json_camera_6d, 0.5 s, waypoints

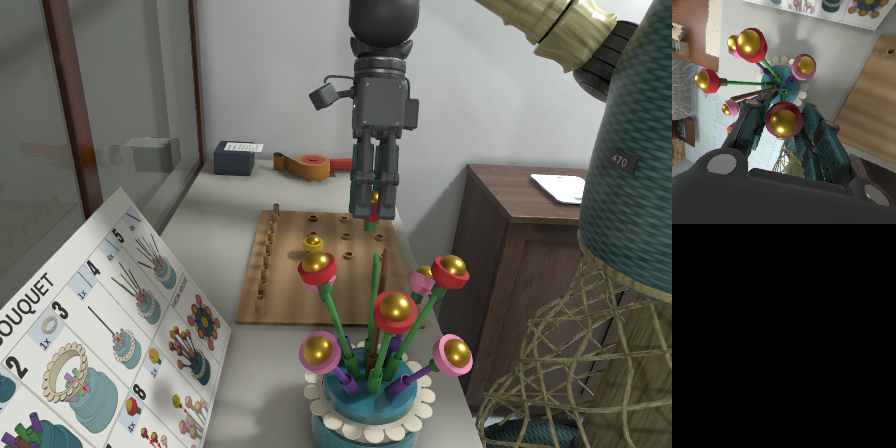R 45 -28 599, -5 99 14, -6 -14 99, 40. Base. Camera 1324, 6 -89 -45
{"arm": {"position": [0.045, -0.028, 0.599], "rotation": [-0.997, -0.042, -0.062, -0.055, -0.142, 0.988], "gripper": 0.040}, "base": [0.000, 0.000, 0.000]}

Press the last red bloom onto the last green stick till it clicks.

{"arm": {"position": [0.053, -0.013, 0.604], "rotation": [-0.997, -0.042, -0.061, -0.055, -0.142, 0.988], "gripper": 0.030}, "base": [0.000, 0.000, 0.000]}
